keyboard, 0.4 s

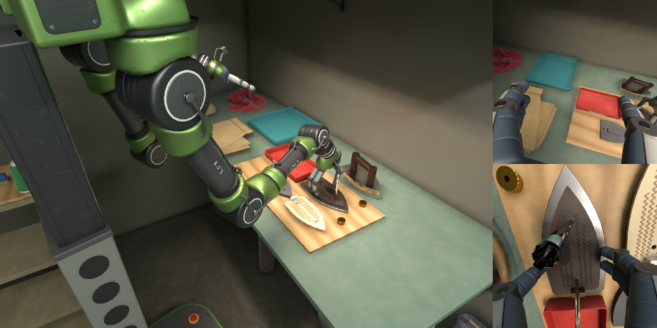R 252 697 899, 0 100 0, -89 0 -46, 73, tips 0 -46 145, 12 45 146, -12 45 147. L -44 387 1140, 65 58 50, 61 -1 -79, 126, tips 0 75 145, 12 -74 147, -12 -74 147. Base. Camera 1646, -2 55 84, 100 4 0

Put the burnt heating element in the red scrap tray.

R> f4
